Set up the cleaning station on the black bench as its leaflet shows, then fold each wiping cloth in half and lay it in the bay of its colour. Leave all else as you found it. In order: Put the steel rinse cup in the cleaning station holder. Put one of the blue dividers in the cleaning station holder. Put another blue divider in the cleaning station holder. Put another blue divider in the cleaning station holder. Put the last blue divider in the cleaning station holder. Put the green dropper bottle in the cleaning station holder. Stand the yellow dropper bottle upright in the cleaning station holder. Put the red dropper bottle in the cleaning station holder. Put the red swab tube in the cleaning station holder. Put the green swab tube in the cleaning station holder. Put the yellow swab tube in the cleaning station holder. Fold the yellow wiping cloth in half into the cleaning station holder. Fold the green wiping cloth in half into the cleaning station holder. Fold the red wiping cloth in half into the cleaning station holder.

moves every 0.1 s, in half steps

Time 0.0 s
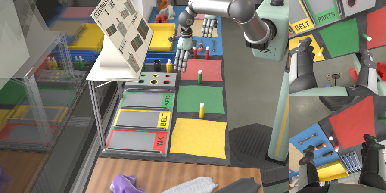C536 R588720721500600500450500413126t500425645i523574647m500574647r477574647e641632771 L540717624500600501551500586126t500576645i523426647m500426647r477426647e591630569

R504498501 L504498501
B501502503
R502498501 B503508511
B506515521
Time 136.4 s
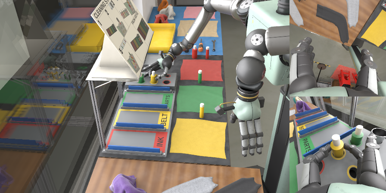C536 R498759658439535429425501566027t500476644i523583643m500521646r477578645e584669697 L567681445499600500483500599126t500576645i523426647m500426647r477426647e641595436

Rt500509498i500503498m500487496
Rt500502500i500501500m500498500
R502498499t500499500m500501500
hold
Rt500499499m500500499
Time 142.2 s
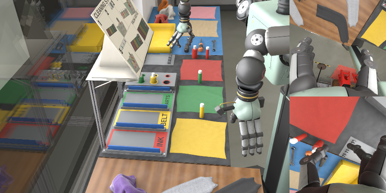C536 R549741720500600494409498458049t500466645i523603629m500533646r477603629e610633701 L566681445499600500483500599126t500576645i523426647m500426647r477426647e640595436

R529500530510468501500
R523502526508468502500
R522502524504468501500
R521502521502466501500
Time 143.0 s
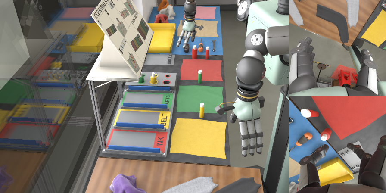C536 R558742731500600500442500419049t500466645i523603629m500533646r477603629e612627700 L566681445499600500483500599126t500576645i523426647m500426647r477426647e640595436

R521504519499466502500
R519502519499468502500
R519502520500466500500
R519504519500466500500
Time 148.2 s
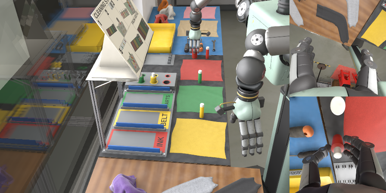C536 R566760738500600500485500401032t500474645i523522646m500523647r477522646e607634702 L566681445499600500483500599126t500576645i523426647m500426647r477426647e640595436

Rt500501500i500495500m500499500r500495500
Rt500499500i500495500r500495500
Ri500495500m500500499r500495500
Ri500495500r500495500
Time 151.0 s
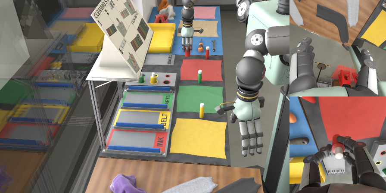C536 R551746718501600500485500401029t500477644i523506646m500523647r477504645e608628700 L566681445499600500483500599126t500576645i523426647m500426647r477426647e640595436

R446488423
R449488421
R449488420
R452490418
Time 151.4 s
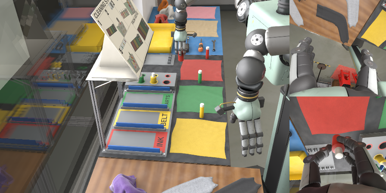C536 R539744701500600500485500401029t500477644i523506646m500523647r477504645e603634701 L566681445499600500483500599126t500576645i523426647m500426647r477426647e640595436

R457494416
R459496414
R461498415
R465498418
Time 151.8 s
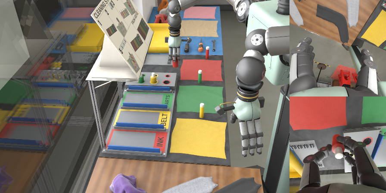C536 R530744682500600500485500401029t500477644i523506646m500523647r477504645e596647702 L566681445499600500483500599126t500576645i523426647m500426647r477426647e640595436

R478498443
R489498467
R494498479
R494498479e485520495
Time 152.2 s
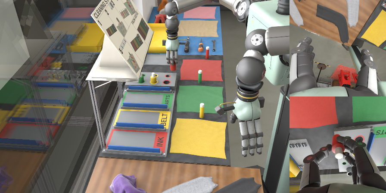C536 R526744675500600501485501401029t500477644i523506646m500523647r477504645e592657701 L567681445499600500483500599126t500576645i523426647m500426647r477426647e641595436

R492498479e483512495
R492498479e481504494 Le496498499
R492498479e481502494 Le498502501
R492496479e483502495
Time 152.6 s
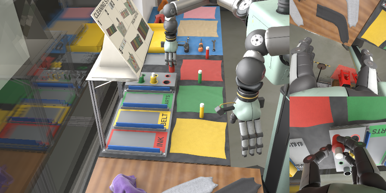C536 R524744670500600500485500401029t500477644i523506646m500523647r477504645e588658699 L566682445499600500483500599126t500576645i523426647m500426647r477426647e640595435

R489496469t500507498i500497499r500499499e474500490 Le498500499
R480500450t500505499i500498500m500493498r500499500e457502485
R471502437e444502479
R472510441e447508475
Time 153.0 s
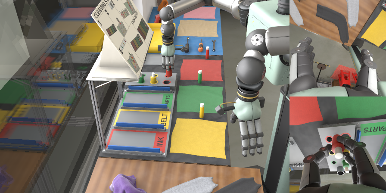C536 R519745659500600500485500401029t500476645i523506647m500523647r477504646e580658696 L567681445499600500483500599126t500576645i523426647m500426647r477426647e641596435

R479516454t500506499
R490518472
R496512486
R500506494
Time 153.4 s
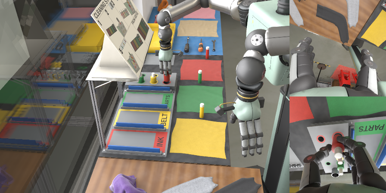C536 R516749654500600500485500401029t500476645i523506647m500523646r477504646e574660693 L566681445499600500483500599126t500576645i523426647m500426647r477426647e641596435

hold
hold
hold
R502500499
R502504499498500501500
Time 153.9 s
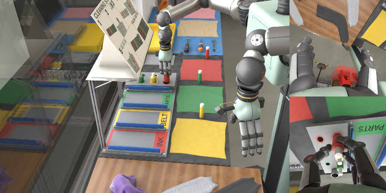C536 R516749654500600500485500401029t500476645i523506647m500523646r477504646e573661693 L566681445499600500483500599126t500576645i523426647m500426647r477426647e641596435

R502508501496500501500
R502508501
R502508501
R502508501
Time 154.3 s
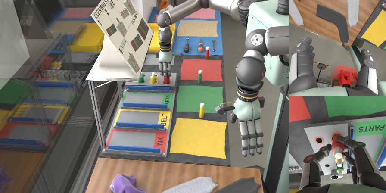C536 R516752654500600498485498401029t500476645i523506647m500523646r477504646e574661693 L567681445499600500483500599126t500576645i523426647m500426647r477426647e641596435

R502508499
R502510499
R502510501
R502508501
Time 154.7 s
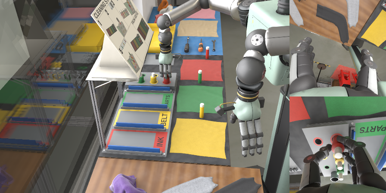C536 R516754654500600498485498401029t500476645i523506647m500523646r477504646e574662693 L566681445499600500483500599126t500576645i523426647m500426647r477426647e641596435

R502508499
R502510499
R502510501
R502510501
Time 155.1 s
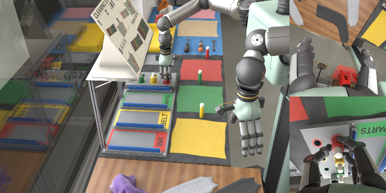C536 R516757654500600498485498401029t500476645i523506647m500523646r477504646e573663693 L566681445499600500483500599126t500576645i523426647m500426647r477426647e641596435

R501508498
R501506498
R502508501
R502508501
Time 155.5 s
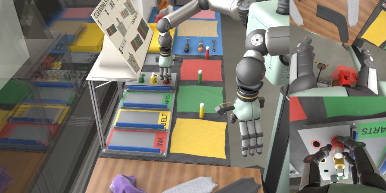C536 R516759654500600498485498401029t500476645i523506647m500523646r477504646e573663692 L566681445499600500483500599126t500576645i523426647m500426647r477426647e641596435

R502506501
hold
R502498501t500508498i500497499m500492498
Rt500509497r500498499
hold
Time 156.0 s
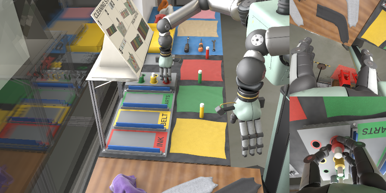C536 R516759654500600498485498401029t500476645i523506647m500523646r477504645e573664692 L567681445499600500483500599126t500576645i523426647m500426647r477426647e641596435

Rm500491498
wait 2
Rt500507498m500492498r500499500
Rt500503499i500499499m500497499
Rt500499500i500501500m500501500r500501500
hold
Rt500499500i500501500m500501500r500501500
Rt500499500i500501500m500501500r500502500
R502500499t500498500i500503500m500502500r500503500
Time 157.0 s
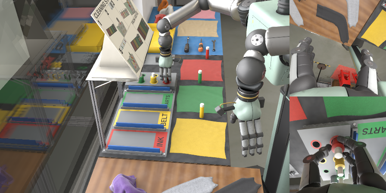C536 R516759654500600498485498401033t500475645i523507647m500525647r477505645e573663692 L567681445499600500483500599126t500576645i523426647m500426647r477426647e641596435

Rt500494500i500509500m500506500r500509500
R502498499t500491500i500515500m500508500r500519501
Rt500489500i500521500m500510500r500523501
Rt500491500i500519500m500509500r500520501
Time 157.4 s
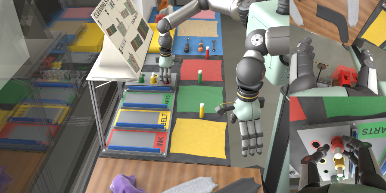C536 R516759654500600498485498401048t500467645i523521647m500533647r477521646e573664692 L566681445499600500483500599126t500576645i523426647m500426647r477426647e641596435

Rt500495500i500512500m500505500
Rt500498500m500501500r500505500
Rt500501500m500499500
Rm500498500
Rt500502500m500497500
R502496501t500502500m500497500
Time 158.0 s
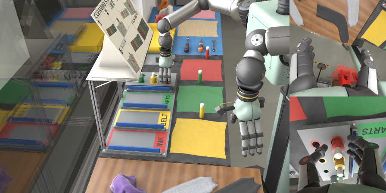C536 R516759654500600498485498401054t500463645i523533647m500536647r477533647e573664692 L566681445499600500483500599126t500576645i523426647m500426647r477426647e641596435

hold
R502496499m500498500
R502496499
R502492501
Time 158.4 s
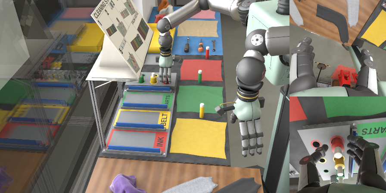C536 R516759654500600498485498401051t500465645i523533647m500533647r477533647e573663692 L567681445499600500483500599126t500576645i523426647m500426647r477426647e641596435

R502478501
R502462501
R504446501
R506436502
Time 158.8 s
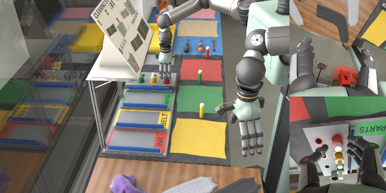C536 R516751654500600498485498401051t500465645i523533647m500533647r477533647e574661693 L566681445499600500483500599126t500576645i523426647m500426647r477426647e641596435

R506454502
R504480501
hold
hold
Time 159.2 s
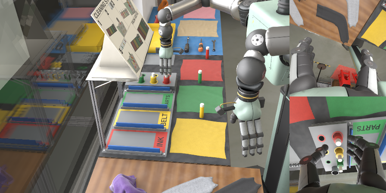C536 R517745654500600498485498401051t500465645i523533647m500533647r477533647e575660694 L567681445499600500483500599126t500576645i523426647m500426647r477426647e641596435

R511498520t500501500i500499500m500499500r500499500
R524496545502500501500t500505500i500496500m500495500r500496500
R536494567i500495500r500495500
R541494584t500505500i500495500m500495500r500495500
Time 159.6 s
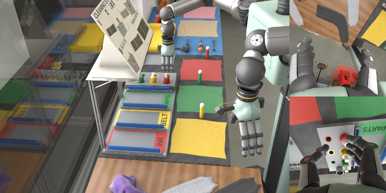C536 R521745663500600499484499401045t500468645i523530647m500530647r477530647e582658697 L566681445499600500483500599126t500576645i523426647m500426647r477426647e641596435

R543494591t500504500i500498500m500498500r500498500
R543494591502500501500t500502500i500499500m500498500r500499500
R544494587i500499500
R547494584502500499500t500501500
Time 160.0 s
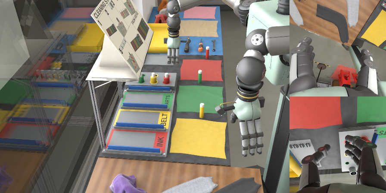C536 R530744682500600499485499401039t500470645i523528647m500527647r477528647e597653702 L567681445499600500483500599126t500576645i523426647m500426647r477426647e641596435

R556494582
R566496572
R573498569
R572498564
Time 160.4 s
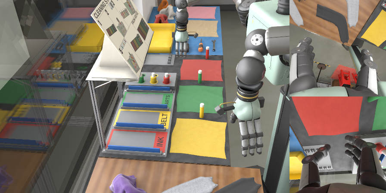C536 R544743699500600500485500401038t500471645i523527647m500527647r477528647e611647704 L567681445499600500483500599126t500576645i523426647m500426647r477426647e640596435

R576498565
R575498563
R579498564
R577498563
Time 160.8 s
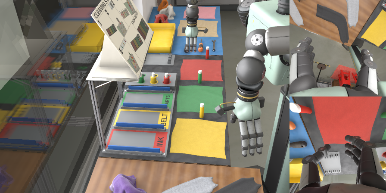C536 R560743713500600500485500401038t500471645i523527647m500527647r477528647e625640702 L567681445499600500483500599126t500576645i523426647m500426647r477426647e640596435

R579500564e554482489
R577502561e547488489
R575508561e541490490
R573516556
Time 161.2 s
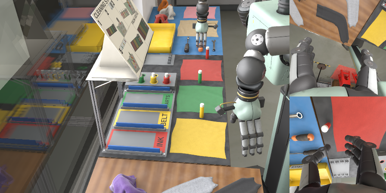C536 R577744727500600500484500401038t500471645i523527647m500527647r477528647e636637700 L567681445499600500483500599126t500576645i523426647m500426647r477426647e640596435

R558518543
R540514527502500501500
R519506512
hold
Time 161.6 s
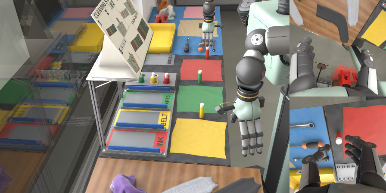C536 R586748734500600500484500401038t500471645i523527647m500527647r477528647e639636699 L567681445499600500483500599126t500576645i523426647m500426647r477426647e640596435

R502498499
hold
R502500499
R503504497
R504510495
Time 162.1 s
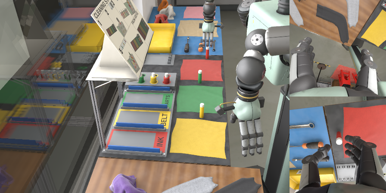C536 R587748734500600500484500401038t500471645i523527647m500527647r477528647e639636699 L567681445499600500483500599126t500576645i523426647m500426647r477426647e640596435

R502516494
R502522492500498500500
R504526495
R503524497
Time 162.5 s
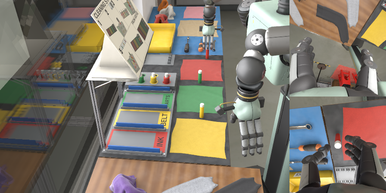C536 R587753733500600500485500401038t500471645i523527647m500527647r477528647e637638700 L567681445499600500483500599126t500576645i523426647m500426647r477426647e640596435

R502518499
R502512501
R502506499
R501500498
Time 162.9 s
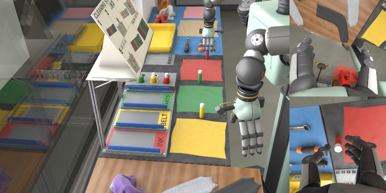C536 R587757733500600500485500401038t500471645i523527647m500527647r477528647e636639700 L566681445499600500483500599126t500576645i523426647m500426647r477426647e640596435

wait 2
Rt500502500i500498500m500498500r500498500
Rt500506500i500495500m500495500r500495500
Ri500495500m500494500
Rt500506500i500495500m500495500r500495500
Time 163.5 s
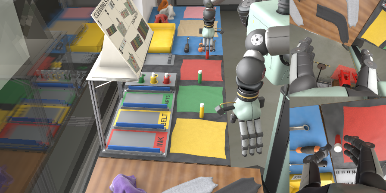C536 R587756733500600500485500401030t500475645i523524647m500523647r477524647e636639700 L567681445499600500483500599126t500576645i523426647m500426647r477426647e640596435

Rt500506500i500495500m500494500r500495500
Rt500506500i500495500m500494500r500495500
Rt500506500i500495500m500494500r500495500
Rt500506500i500495500m500494500r500495500
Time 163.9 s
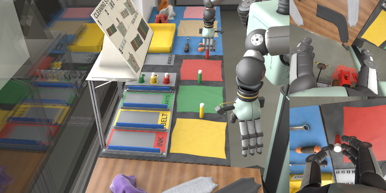C536 R587756733500600500485500401018t500481645i523518647m500517647r477518647e636639700 L567681445499600500483500599126t500576645i523426647m500426647r477426647e640596435

Rt500501500i500495500m500499500r500495500
Ri500495500r500495500
Ri500495500m500499499r500495500
Ri500495500r500495500
